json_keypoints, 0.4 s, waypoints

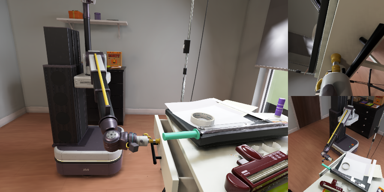R 498 -791 56, 100 -1 1, 0 -53 -85, 40. Camera 394 -1347 401, 5 96 -27, 100 -4 4
{"arm": {"points": [377.7, -789.4, 55.0, 497.7, -774.8, 81.2, 497.7, -806.3, 30.2]}}

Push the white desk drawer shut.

{"arm": {"points": [422.7, -789.9, 56.0, 542.8, -775.2, 82.1, 542.7, -806.7, 31.1]}}
